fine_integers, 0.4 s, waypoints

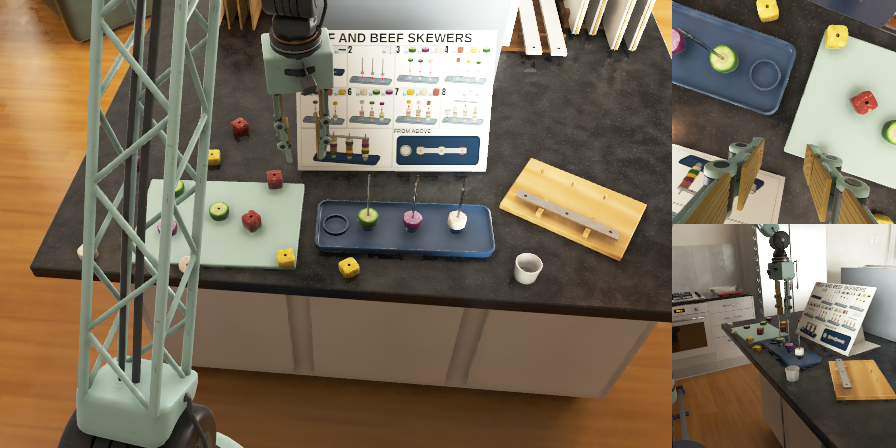R 720 -100 143, -1 -1 -100, -23 97 -1, 50. Camera -220 -251 1018, 65 6 -76, 9 -100 -1
71975,-9963,14294,3565,-31076,191,4951

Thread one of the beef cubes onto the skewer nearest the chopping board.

73784,-2781,8722,4165,-31119,-5,4951
